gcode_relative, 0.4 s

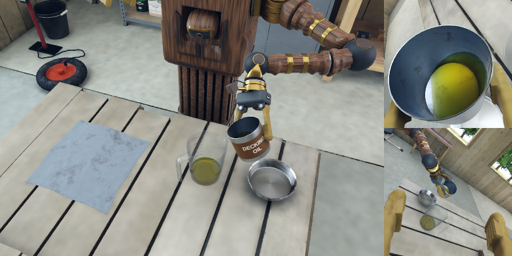R 337 -184 1183, 21 96 -16, 91 -14 39, 100. L 525 279 966, 84 18 -51, -12 -85 -51, 91. Camera 1131 336 1624, -64 -24 -73, -35 94 0

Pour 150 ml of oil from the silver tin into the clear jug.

T2 G91 G1 X-11.9 Y70.2 Z-40.3 A5.3 B-0.7 C1.3 S70.0
